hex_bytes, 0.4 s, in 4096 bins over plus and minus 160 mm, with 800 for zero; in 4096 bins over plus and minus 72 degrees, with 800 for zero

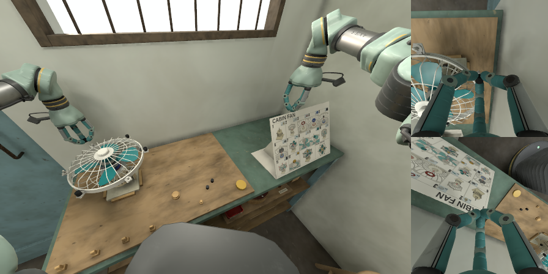R 344 258 488, 0 100 0, -92 0 -38, 0, tips 0 -6 147, 7 5 147, -6 6 147. L -503 372 428, -1 100 0, -79 -1 61, 8, tips 0 11 145, 10 -6 146, -12 -7 146. Base. Camera 592, 0 64 77, 100 0 0

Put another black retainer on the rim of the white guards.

7FB8027FF800800800FFF80080080080080080080780D8017BB7BF8308058007FAFFF800800800800800800800800800800800800
